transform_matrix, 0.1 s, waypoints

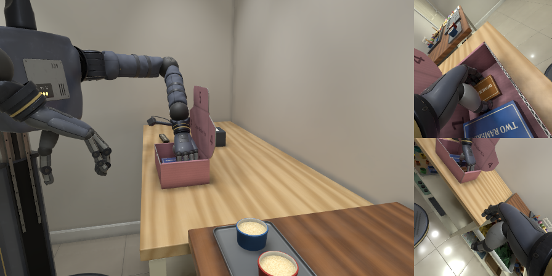R 401 -215 169, 0 0 -100, 57 82 0, 72, tips 15 3 125, 21 91 125, 4 90 125, -12 91 122, -28 90 109. L 441 189 19, 0 0 -100, -55 83 0, 53, tips 15 -13 124, 21 -81 125, 4 -81 125, -12 -81 121, -27 -90 109. Base. Camera 795 -583 357, -31 92 -25, 95 32 0
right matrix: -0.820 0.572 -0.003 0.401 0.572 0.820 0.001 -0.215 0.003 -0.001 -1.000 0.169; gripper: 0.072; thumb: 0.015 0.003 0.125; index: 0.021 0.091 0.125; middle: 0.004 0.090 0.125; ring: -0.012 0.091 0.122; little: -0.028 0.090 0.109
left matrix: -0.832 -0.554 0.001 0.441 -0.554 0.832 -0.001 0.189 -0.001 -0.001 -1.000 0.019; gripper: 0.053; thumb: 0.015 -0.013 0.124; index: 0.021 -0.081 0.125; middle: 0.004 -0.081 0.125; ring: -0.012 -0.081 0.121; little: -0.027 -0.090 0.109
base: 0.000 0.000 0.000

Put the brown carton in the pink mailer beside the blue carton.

right matrix: -0.820 0.572 -0.003 0.401 0.572 0.820 0.001 -0.215 0.003 -0.001 -1.000 0.170; index: 0.021 0.090 0.125; ring: -0.012 0.092 0.122; little: -0.028 0.092 0.108
left matrix: -0.831 -0.556 -0.004 0.442 -0.555 0.832 -0.005 0.190 0.007 -0.002 -1.000 0.020; gripper: 0.057; thumb: 0.015 -0.010 0.124; index: 0.021 -0.083 0.125; middle: 0.004 -0.083 0.126; ring: -0.012 -0.083 0.121; little: -0.027 -0.092 0.108
